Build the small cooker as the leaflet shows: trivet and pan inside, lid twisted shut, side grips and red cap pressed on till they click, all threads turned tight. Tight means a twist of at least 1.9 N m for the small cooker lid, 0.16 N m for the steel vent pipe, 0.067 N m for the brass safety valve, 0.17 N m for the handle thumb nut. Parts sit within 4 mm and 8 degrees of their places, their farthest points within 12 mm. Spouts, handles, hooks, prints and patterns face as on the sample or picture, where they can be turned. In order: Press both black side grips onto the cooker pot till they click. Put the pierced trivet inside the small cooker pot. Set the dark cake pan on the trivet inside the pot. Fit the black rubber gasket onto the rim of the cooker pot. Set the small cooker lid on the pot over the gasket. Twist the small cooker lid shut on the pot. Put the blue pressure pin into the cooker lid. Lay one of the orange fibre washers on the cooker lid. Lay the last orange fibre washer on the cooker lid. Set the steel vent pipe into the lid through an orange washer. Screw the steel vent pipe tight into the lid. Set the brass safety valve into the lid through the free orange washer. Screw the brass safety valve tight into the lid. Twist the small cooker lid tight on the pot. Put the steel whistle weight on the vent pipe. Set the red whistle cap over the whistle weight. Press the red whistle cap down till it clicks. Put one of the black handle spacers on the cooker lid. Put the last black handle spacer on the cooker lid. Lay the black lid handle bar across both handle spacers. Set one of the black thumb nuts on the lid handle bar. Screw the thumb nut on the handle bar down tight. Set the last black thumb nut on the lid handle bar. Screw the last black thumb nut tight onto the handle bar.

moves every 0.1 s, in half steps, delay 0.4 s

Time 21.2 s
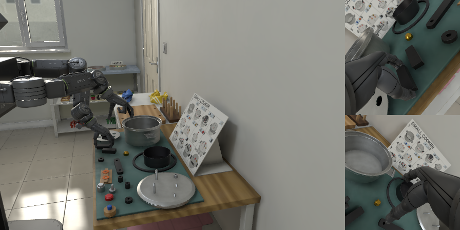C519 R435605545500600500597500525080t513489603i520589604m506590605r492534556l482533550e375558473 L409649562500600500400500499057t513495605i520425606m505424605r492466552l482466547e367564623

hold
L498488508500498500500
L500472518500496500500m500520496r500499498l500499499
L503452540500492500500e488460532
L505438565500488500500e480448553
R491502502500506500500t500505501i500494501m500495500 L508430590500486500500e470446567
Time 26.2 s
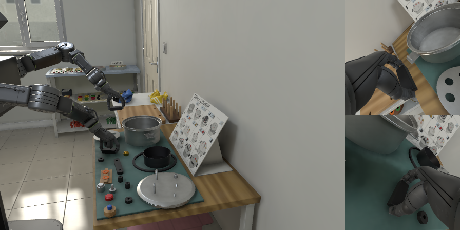C519 R418649551500600500599500487058t513504605i520575605m506576605r492534554l482533549e378569489 L416617617500600500403500474057t512495605i520425606m505425605r491464547l481465543e340546660

Rm500480496r500500498l500500498
hold
Rr500500498l500500498
hold
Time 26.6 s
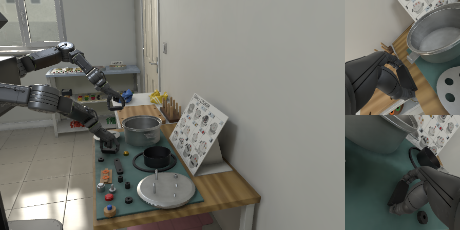C519 R418649551500600500599500488057t512505605i519575605m505575605r492534552l483533547e378569489 L416617617500600500403500474057t512495605i520425606m505425605r491464547l481465543e340546660

R499490498
R499474498i499479498r500501498l500501499
R499452498 Lt505462491
R498430500
R498412500e499446487 Le503500497
R498398500e497434485
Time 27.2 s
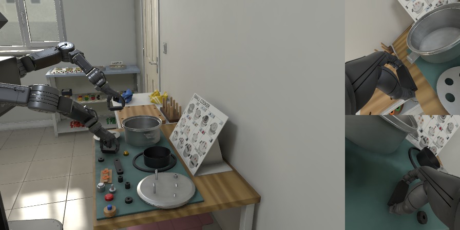C519 R418648551500600500599500487057t513505605i519575605m505575605r492534549l482533544e378568488 L416617617500600500403500474057t512495605i520425606m505425605r491464547l481465543e340546660

R499394498r500501499l500501499e495414497
R499398498e492420498
R496414499e492436500 Lt501462491
R496434499e492452500
